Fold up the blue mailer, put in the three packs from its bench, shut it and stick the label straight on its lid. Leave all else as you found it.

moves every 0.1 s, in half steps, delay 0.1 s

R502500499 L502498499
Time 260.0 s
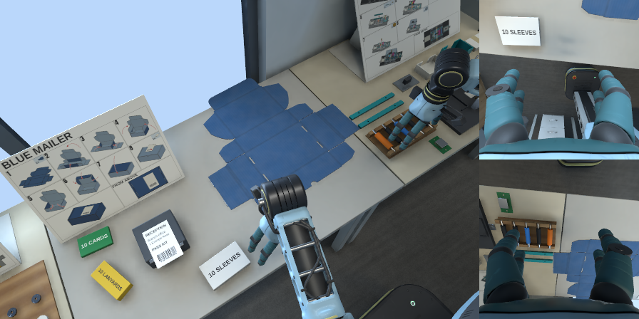C558 R607695393500600500420500440111t519434631i519566631m481566631r481434631e675656361 L510692317500600500580500560112t519566631i519434631m481434631r481566631e536659249

R502496499 L502496499
R502486499e496488500 L502486499e500488504
R502470499e498472501 L502472499e499472503
R502454499e498456501 L503454498e499454503
R503440498e496448500 L503440498e500446504
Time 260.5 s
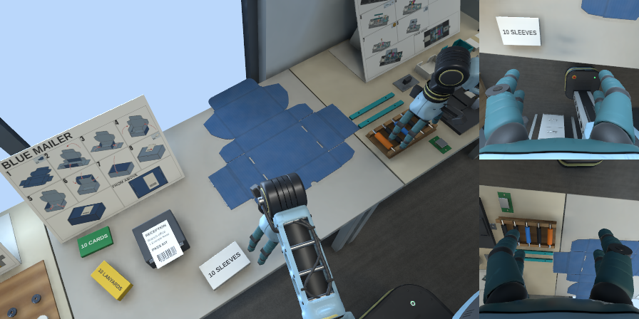C558 R607693393500600500420500440111t519434631i519566631m481566631r481434631e674654361 L510690317500600500580500560112t519566631i519434631m481434631r481566631e536657249

R503432498e494444499 L503432498e502442508
R502434499e494444499 L502434499e502444508
R502438499e494446499 L502436499e501444506
R502444499e496448500 L502444499e500446504
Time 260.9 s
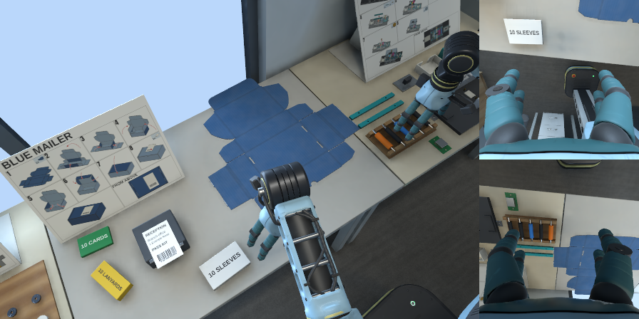C558 R607684393500600500420500440111t519434631i519566631m481566631r481434631e674645360 L510681317500600500580500560112t519566631i519434631m481434631r481566631e536648249

R502446499e497448502 L502446499e500446504
R503446498e498448501 L502446499e499446503
R503444498e498446501 L502442499e500446504
R503444498e498446501 L503444498e499446503
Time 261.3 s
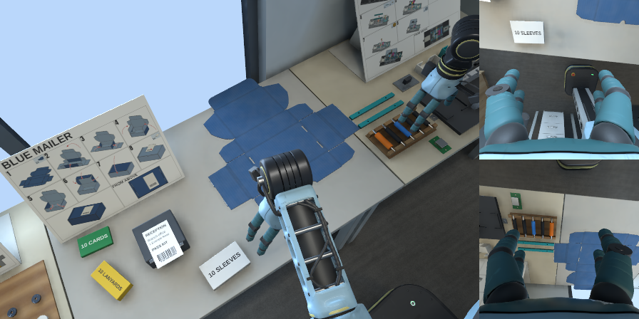C558 R607675393500600500420500440111t519434631i519566631m481566631r481434631e674636360 L510671317500600500580500560112t519566631i519434631m481434631r481566631e536639249

R502444499e496446500 L503444498e499446503
R502446499e496446500 L503446498e499446503
R502446499e496446500 L502444499e500446504
R502448499e498448501 L502448499e499448503
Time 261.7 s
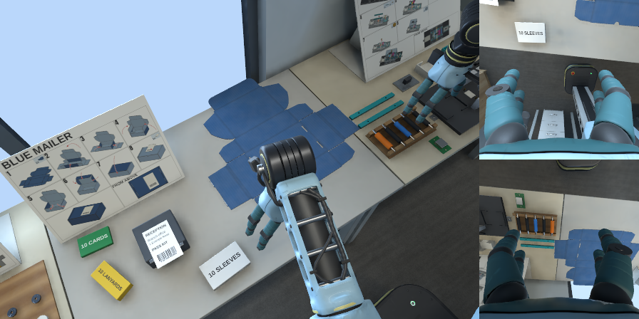C558 R607664393500600500420500440111t519434631i519566631m481566631r481434631e674627360 L510661317500600500580500560112t519566631i519434631m481434631r481566631e536630249

R502458499e500450504 L502458499e497450499
R503474498 L503474498
hold
hold
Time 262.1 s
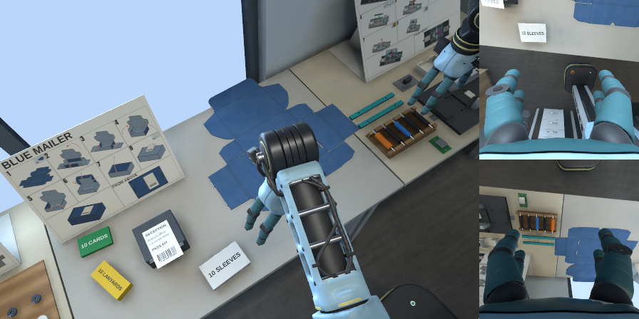C558 R607657393500600500420500440111t519434631i519566631m481566631r481434631e674619361 L510654317500600500580500560112t519566631i519434631m481434631r481566631e536622249

hold
L502498499 B501501500
B506504499
B515509496
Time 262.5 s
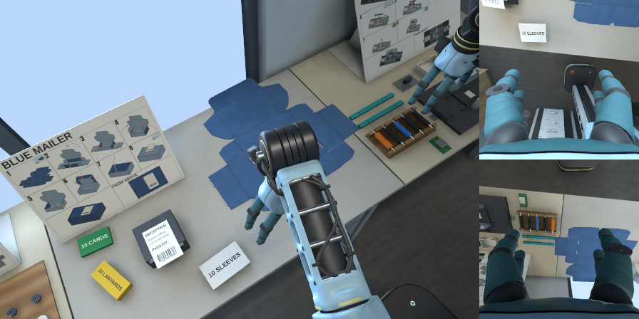C558 R607657393500600500420500440111t519434631i519566631m481566631r481434631e675618361 L510654317500600500580500560112t519566631i519434631m481434631r481566631e535621249

B526516494
R492502502 B535522492
B543526491
B549530489
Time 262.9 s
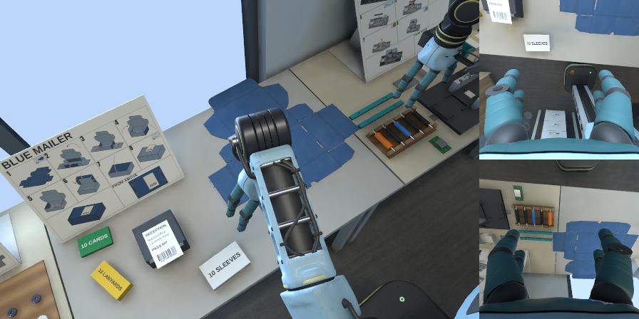C558 R597657399500600500419500442111t519434631i519566631m481566631r481434631e665619365 L498654325500600500581500558112t519566631i519434631m481434631r481566631e525621255

B553533488
B555534488
B556534488
B555533488
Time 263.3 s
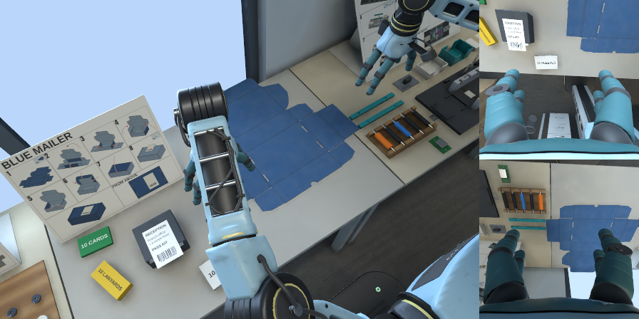C558 R577657410500600500417500445111t519434631i519566631m481566631r481434631e646619373 L476654340500600500583500555112t519566631i519434631m481434631r481566631e502621268

B552532488
B547529490
B540525491
B531519493
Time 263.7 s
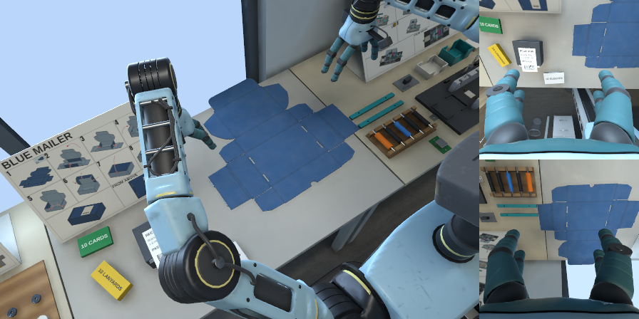C558 R558657422500600500415500447111t519434631i519566631m481566631r481434631e626618383 L455654355500600500585500553112t519566631i519434631m481434631r481566631e478621282

B522513495
B512507498
hold
hold
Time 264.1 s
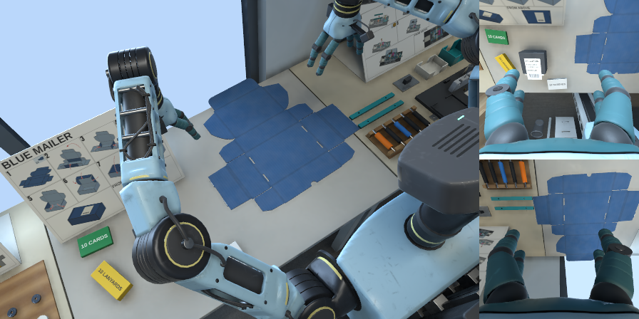C558 R552657426500600500414500448111t519434631i519566631m481566631r481434631e618618387 L448654360500600500586500552112t519566631i519434631m481434631r481566631e468621289

hold
L500500500
hold
hold
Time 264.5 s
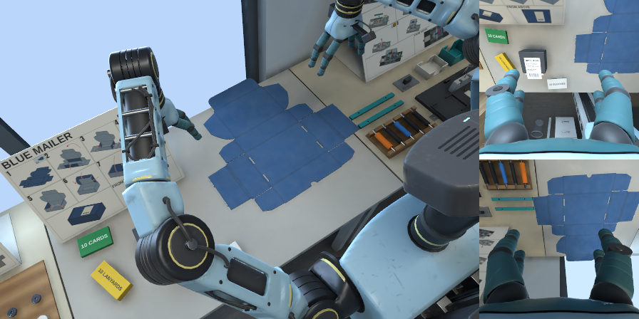C558 R552657426500600500414500448111t519434631i519566631m481566631r481434631e617618388 L449654360500600500586500552112t519566631i519434631m481434631r481566631e468621289

hold
hold
hold
hold
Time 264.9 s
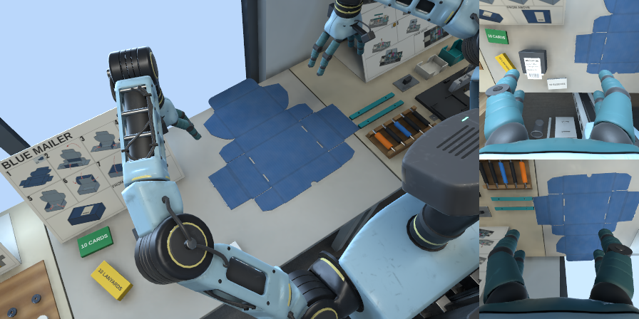C558 R552657426500600500414500448111t519434631i519566631m481566631r481434631e617618388 L449654360500600500586500552112t519566631i519434631m481434631r481566631e468621289

hold
R489504544521510511500t500512500i500488500m500488500r500512500 L466504528513506520500t500488500i500512500m500512500r500488500
R478508594543518521500e506514513 L429510560527512540500e490516511
R468506644564524531500t500511500i500489500m500489500r500511500e509526523 L390510593539520563500t500489500i500511500m500511500r500489500e482528516
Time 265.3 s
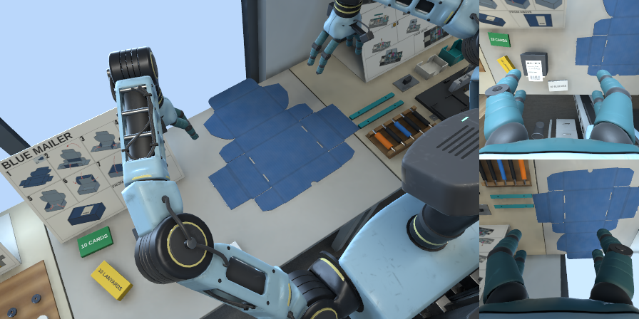C558 R551657429498600505413501450103t519441632i519560632m481560632r481440632e617619388 L446654362496600503586502550104t519559632i519440632m481440632r481560632e468621289

R460498672575526538500t500510499i500490499m500490499r500510499e510530527 L370502613544528576500t500489499i500510499m500510499r500490499e480532517
R460482687584524545500t500511500i500490500m500490500r500510500e510528524 L363486621546536587500t500489500i500511500m500511500r500489500e482532516
R460464687589518549500t500511500i500489500m500489500r500511500e513534525 L369468623544544595500t500489500i500511500m500511500r500489500e481534514
R462442678595506552500t500512500i500489500m500489500r500511500 L387452618539552598500t500488500i500512500m500512500r500488500
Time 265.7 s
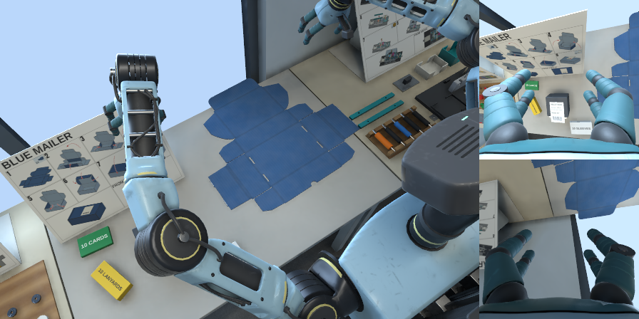C558 R544657458482588545407499464077t519454631i519548631m481548631r481453631e618623391 L424654381460587528587527540077t519545631i519453631m481453631r481547631e465626293

R461424667599494554500t500511500i500489500m500489500r500511500 L410440614534556601500t500488500i500511500m500511500r500489500
R456412639602478555500t500512500i500489500m500489500r500511500e523546530 L439434610527562601500t500488500i500511500m500511500r500489500
R449408604601462550500t500505500i500489500m500489500r500511500 L466432605522564601500t500495500i500511500m500511500r500489500e484532508
R438420552597444539500t500505500i500495500m500495500r500505500 L497434598517566600500t500495500i500505500m500505500r500495500
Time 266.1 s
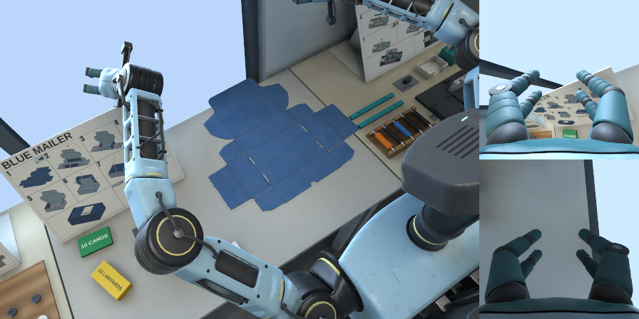C558 R537644486460544580409493458050t519468631i519535632m481535632r481465632e620628395 L408645401435550558571566523050t519531631i519465631m481465631r481535631e463630295

R428442502588428526500i500495500m500495500r500505500 L524440593511568599500i500505500m500505500r500495500
R423482451575412508500t500508499i500490498m500490498r500510498 L554454584506570597500t500492498i500510498m500510498r500490498
R424520415565404491500t500501499i500498499m500498499r500502499 L577468580500570596500t500499500i500502500m500502500r500498500
R436566389550400474500t500499500i500499500m500499500r500501500 L599486570496572594500
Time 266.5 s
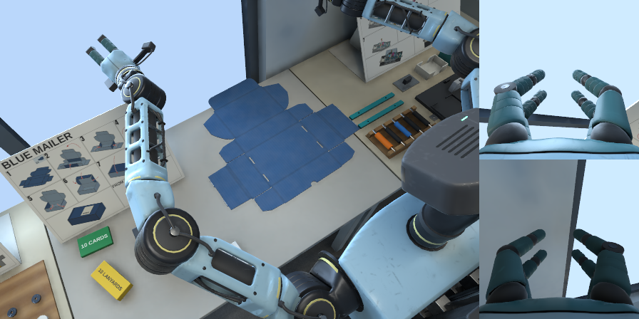C558 R524634487426501567433510426036t519474631i519526631m481526631r481474631e624638400 L412635417445512583531595507035t519525630i519474631m481474631r481526631e461635297

R449604372539402460500i500502500m500502500r500498500 L615502561494572593500t500503501
R472634370526408447500 L628524548490574591500i500499500m500499500r500501500
R492652376517418436500i500501500m500501500r500499500e481498500 L637542536487576590500
R519664390508428425500e482508504 L643564523484576589500
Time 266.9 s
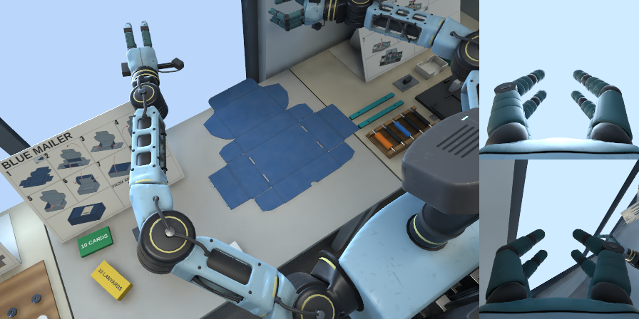C558 R516648469404506527477535409039t519472631i519528631m481528631r481472631e625642402 L428634427475497597487599500039t519528631i519472631m481472631r481528631e458641298

R541672402504438418500e483514506 L646580512482578589500
R569672420500446408500e481518507 L643598497478578586500e502520522
R590666436501456403500e478514506 L640612484475578586500e507510526
R614656453502464396500e475514506 L628626468471578583500
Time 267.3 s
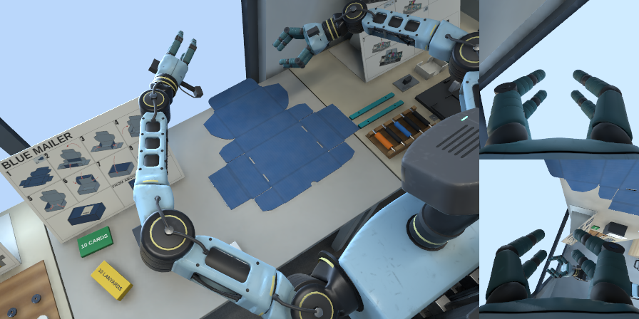C558 R522679450415552490532536412040t519472631i519528631m481528631r481472631e624643402 L455648430522508597438578508039t519528631i519472631m481472631r481528631e458645300

R634642470503474390500e472510503 L614636453469580583500
R651618487504486385500e470512504 L596640439466580582500
R660594500508496383500e467512504 L580644428462580580500
R648562508512502394500e469508503 L559642417459578579500
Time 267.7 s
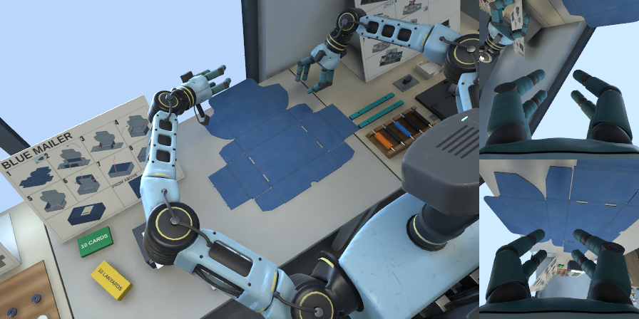C558 R544703445461590482558509419040t519472631i519528631m481528631r481472631e622644403 L474671422550540577416546530039t519528631i519472631m481472631r481528631e459645304

R625536513512506413500e468504501 L540638408457578578500
R581514509509506443500e474504500 L517628401454576578500e526488543
R543504504506504468500 L495616395448574576500e529492543
R516500499 L472598393444572577500e529498543
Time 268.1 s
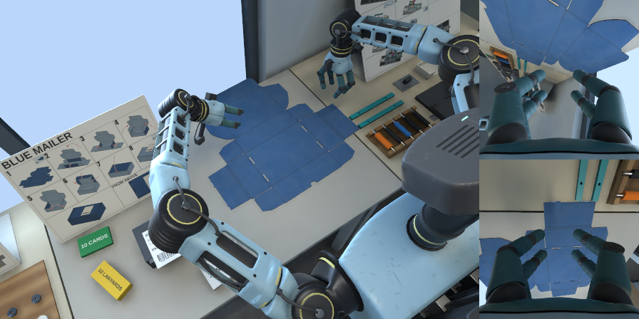C558 R564709448503599488555488417040t519472631i519528631m481528631r481472631e619645403 L480695407549577541421520558039t519528631i519472631m481472631r481528631e463642308

L456580393441568576500e528502542
L450556407444558569500e526504538
L451534424453544557500e523502533
L465516451467528539500
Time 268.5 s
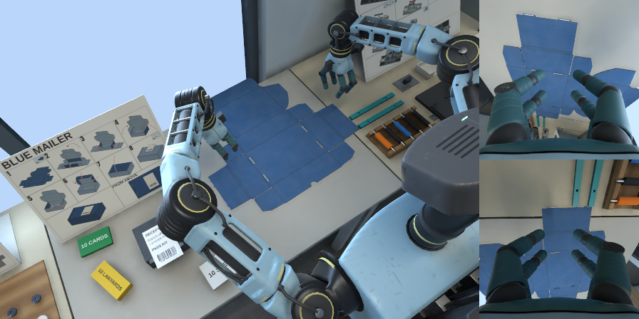C558 R565710448507599489554487417040t519472631i519528631m481528631r481472631e618645403 L473708390521598500440513579039t519528631i519472631m481472631r481528631e466642314

hold
L493500488
hold
hold
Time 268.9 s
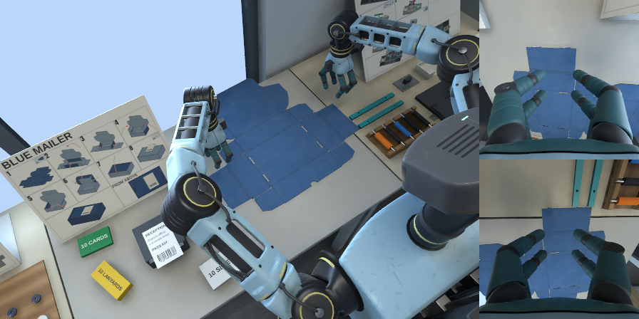C558 R565710448507599489554486417040t519472631i519528631m481528631r481472631e618645403 L469710386508599488446514583039t519528631i519472631m481472631r481528631e468641316

hold
hold
hold
R502498496 L502500496
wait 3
R501498497 L501498497
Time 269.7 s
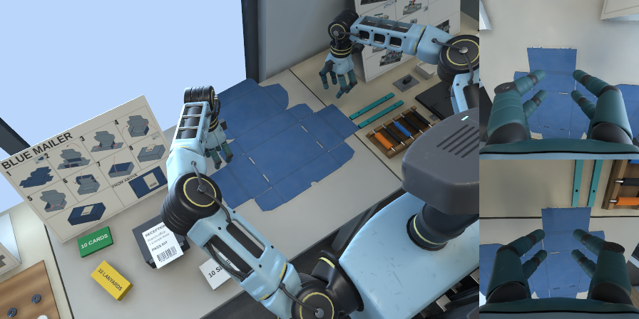C558 R565709447507599489554486417040t519472631i519528631m481528631r481472631e618645403 L469710385508599488446514583039t519528631i519472631m481472631r481528631e468641316

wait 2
R494534506 L495534508
R486572516 L491572520
R480610524 L486612530e508580544
R476626526 L485628533
R481620519 L489622523
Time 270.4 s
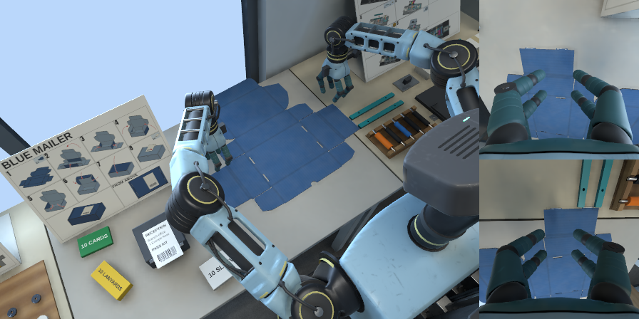C558 R563718450507599488554486417040t519472631i519528631m481528631r481472631e614650404 L468718388508599488446515583039t519528631i519472631m481472631r481528631e469647320

R488604507 L497602511
R499572494 L504572500
R502546485 L511544491
R501522476 L517522485
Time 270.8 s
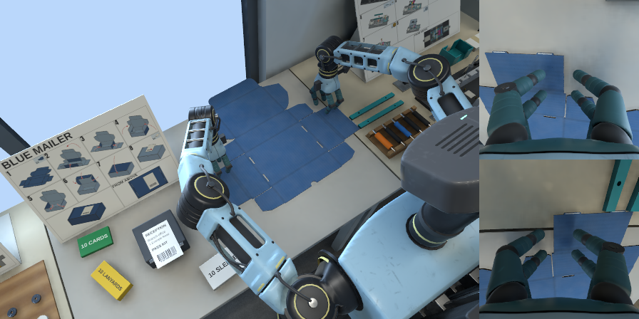C558 R561737452508599488554486417040t519472631i519528631m481528631r481472631e608660405 L467737391508599488446515583039t519528631i519472631m481472631r481528631e471659325

R500510465500500500500 L519510477
R504506441499502498500e538492505 L515508456500502500500
R509506419497504499500t500501500e554482504 L512508436499504498500
R521506408e569480502 L519508420e456486443
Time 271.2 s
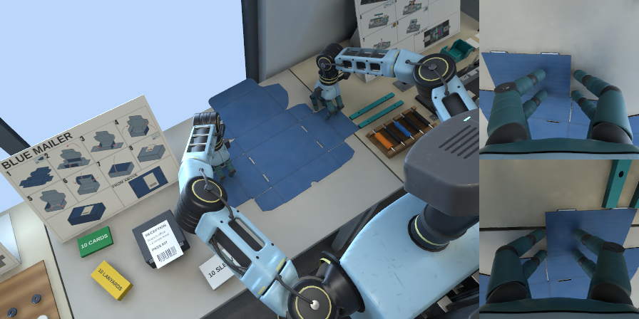C558 R561739449507599489554487417040t519471631i519528631m481528631r481472631e611659405 L469738389507599489446513583040t519529631i519472631m481472631r481528631e469657322

R534506406e570478499 L529508417e458492439
R543506410e571486497 L539508418496502498500
R547506415r500502501e574502494 L542508420
R549506419496502498500 L545508421
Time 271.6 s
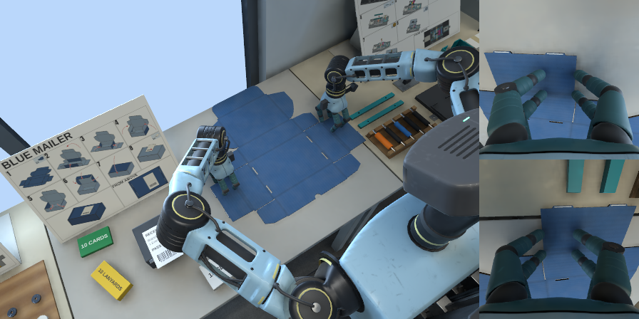C558 R564739435506599490552488416040t519471631i519528631m481528631r481471631e624655405 L472738378506599490447512584040t518529631i519472631m481472631r481529631e461654312

R549506419t500501501 L547508420t500498500e475504452
R549506419 L546508418495502496500e474508446
R549506416e560508487 L544508419e478514453
R549506416r500503500e559520485 L544508419r500498501
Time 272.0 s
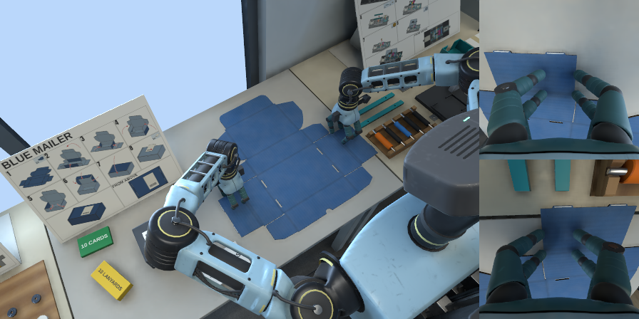C558 R572738421506599490552489415040t519472631i519528631m481528631r481471631e636654403 L480739364506599490448511585040t519528631i519472631m481472631r481529631e457652303

R547506420 L545508423
R540506435 L537508435
R527506453494502499500 L527506453e492514479
R517502473 L516502472e493514485
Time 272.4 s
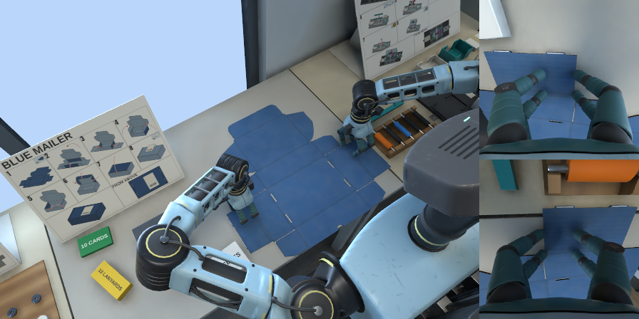C558 R579738408506599490552489415040t519472632i519528631m481528631r481473631e646657400 L487738353506599490449512585039t519527631i519472631m481472631r481529631e454652295

R509494488t499502499 L506494487e496514493
R502474499496500498500 L501474497r500497500
R498450504 L497452502t500501500
R498434504t500499500r500499500 L498436504r500499500
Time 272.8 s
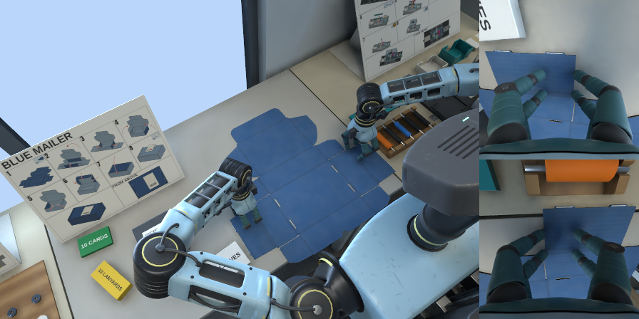C558 R581738405507599489551487415039t518473631i519528631m481528631r481473631e649657399 L488738350507599489449513585039t519527631i519472631m481472631r481528632e453654292

R500436500 L498438501r500501500
R500456500 L500456500
Rt501499500r500499500
hold
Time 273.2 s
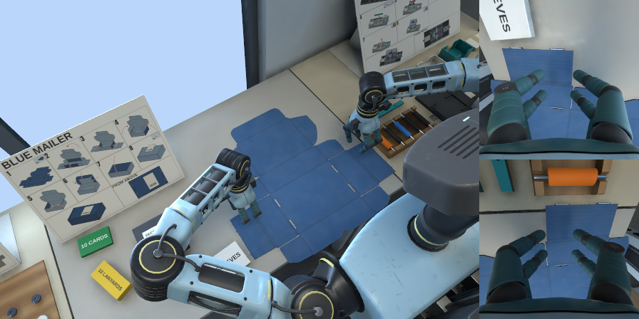C558 R581728406507599488551487415039t518472631i519528631m481528631r481473631e650654398 L488728350507599488449514585040t519528631i519472631m481472631r481527631e453651290

hold
hold
hold
B496499500
B484495499
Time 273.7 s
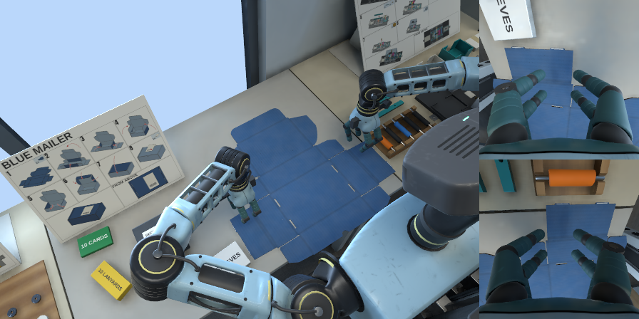C558 R581727406507599488551486415040t519472631i519528631m481528631r481472631e650654398 L488727350507599488449514585040t519528631i519472631m481472631r481527631e453651290

L502498496 B468491499
B456487499
B451486499
B454487498
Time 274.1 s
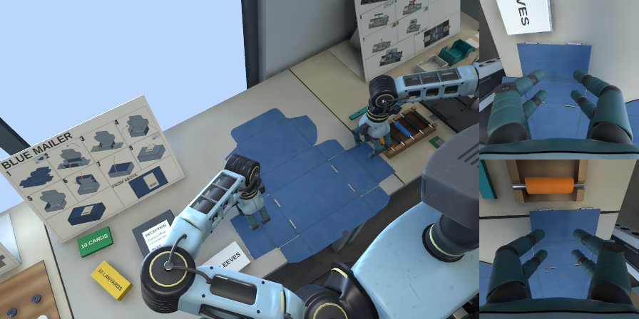C558 R587727401507599488551486415040t519472631i519528631m481528631r481472631e659654390 L494728345508599488449515585040t519528631i519472631m481472631r481528631e462651282

B464490499
B481495499
hold
hold
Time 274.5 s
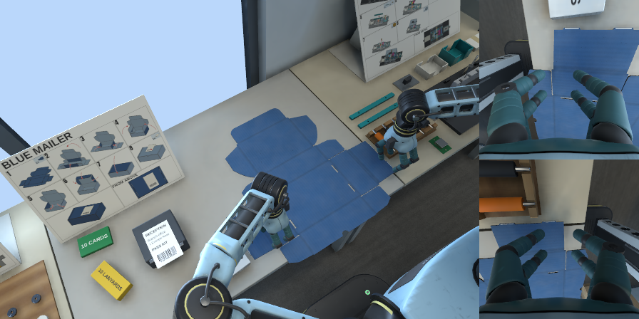C558 R602727387507599488551487415040t519472631i519528631m481528631r481472631e670654379 L509727332507599488449514585040t519528631i519472631m481472631r481528631e473651273

hold
hold
hold
hold
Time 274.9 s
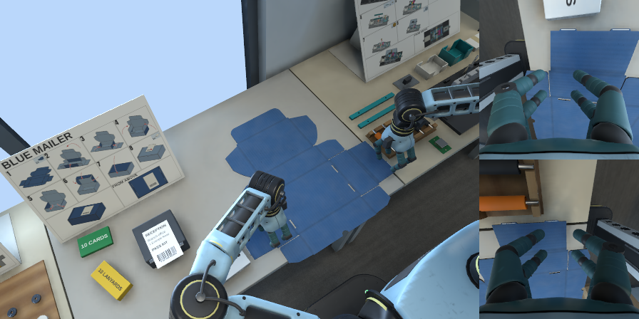C558 R601727388507599488550486415040t519472631i519528631m481528631r481472631e670654380 L507727333507599488449514585040t519528631i519472631m481472631r481528631e473651273

hold
hold
hold
hold
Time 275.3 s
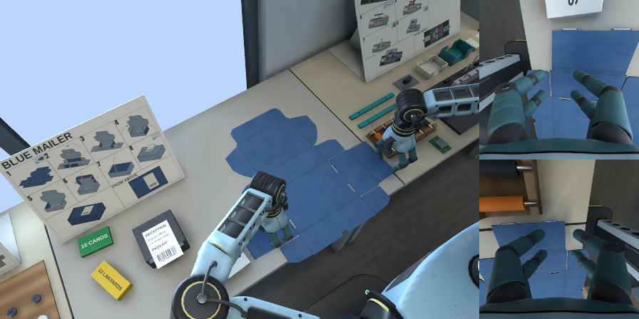C558 R601727388507599488550486415040t519472631i519528631m481528631r481472631e670654379 L508727333507599488449514585040t519528631i519472631m481472631r481528631e473651273

R477502497503522501500 L532498506510500505500
R453504496504546500500 L565498514518500510500
R430508496509568499500 L596500523527500517500
R418510496509578499500 L613500527530500519500
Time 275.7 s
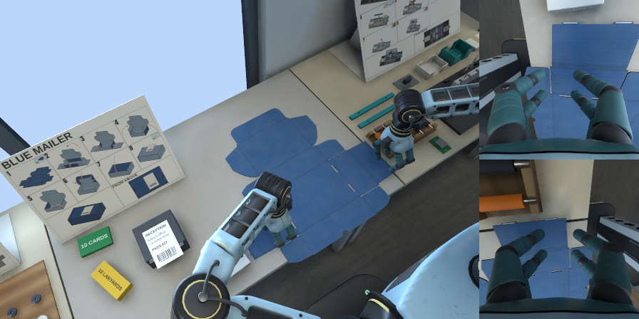C558 R598727388506599488542487410040t519472631i519528631m481528631r481472631e668654381 L512727334505600492449509586040t519528631i519472631m481472631r481528631e473650274

R412510495512584500500 L620500527533500520500
R410510494512586500500e418486520 L624498527535500519500e555468598
R409510493513586502500e415486515 L625500524538500519500
R408510495511588503500e415486510 L625504520538502519500
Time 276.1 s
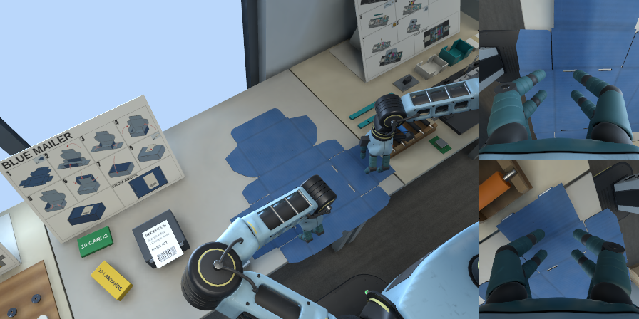C558 R584729387503600492498492400040t519472631i519528631m481528631r481472631e656652384 L530727339493599509449489585040t519528631i519472631m481472631r481528631e479646287

R408514495511588503500e413494507 L624514499540502520500
R412518495511584503500 L620522481541502522500
R430536493508562502500 L604526467538500519500
R455550492506538501500 L583524463531500516500
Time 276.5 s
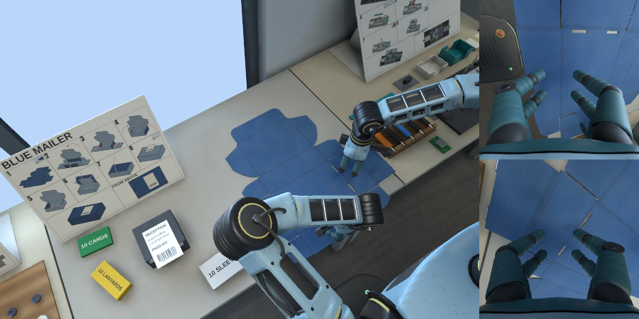C558 R569732387501600497450498413040t519472631i519528631m481528631r481472631e641651386 L550729341481593530453464581040t519528631i519472631m481472631r481528631e495642306

R478554495 L553516472520500509500
R492548498
R499530498
R501522497
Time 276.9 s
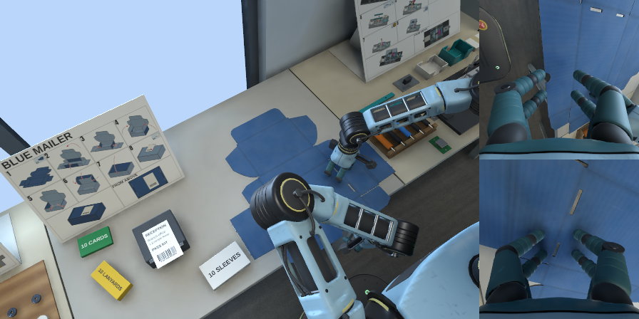C558 R563739387500600500437500423040t519472631i519528631m481528631r481472631e633654386 L560732336474587543456450574040t519528631i519472631m481472631r481528631e510644317

R502522499500500500500
Rt500503500i500496500m500496500r500505499
Rt500508499i500489498m500489498r500512498
Rt500512498i500483496m500482496r500519495
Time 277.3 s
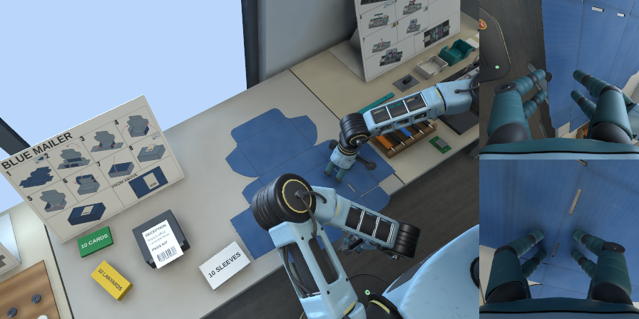C558 R563739386500600501437500423040t519471630i519527630m481527630r481472631e633654386 L561732336474587543456450574040t519528631i519472631m481472631r481528631e510645317

Rt500513497i500482495m500482495r500517495
R501520497t500511499i500491498m500491498r500507498
Rt500498503i500514504m500514504r500485504 L498498501
L496498500
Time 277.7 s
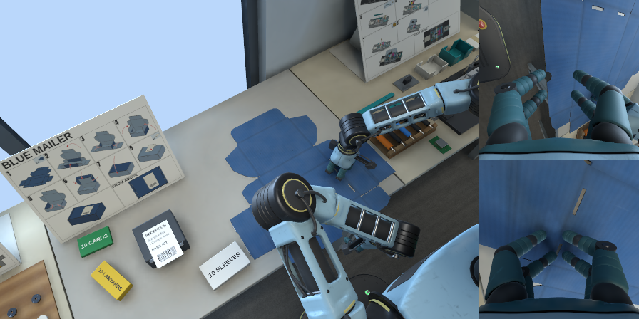C558 R564739387501600501437502423022t519474629i519512627m481512627r481488627e633654386 L561732336474587543456450575040t519528631i519472631m481472631r481528631e510645317

Rt500496503m500515503
Ri500512502m500514502r500492501
Ri500512502m500513502r500494501
Rt499499502i500512502m500512502r500495501
